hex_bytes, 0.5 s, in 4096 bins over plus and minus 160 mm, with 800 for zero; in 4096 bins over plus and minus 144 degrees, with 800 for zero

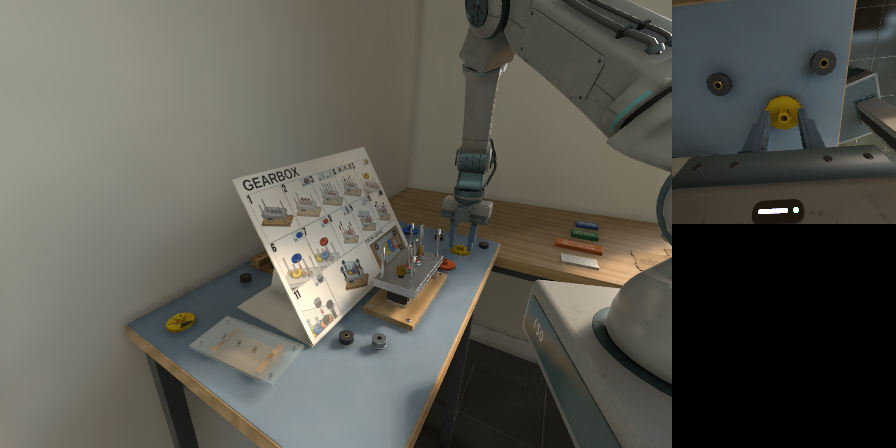R 323 357 741, 0 100 0, 82 0 -57, 34. Base. Camera 1231, -1 37 93, 100 1 0

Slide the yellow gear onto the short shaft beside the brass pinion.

7F57FB789800800800FFF800800800
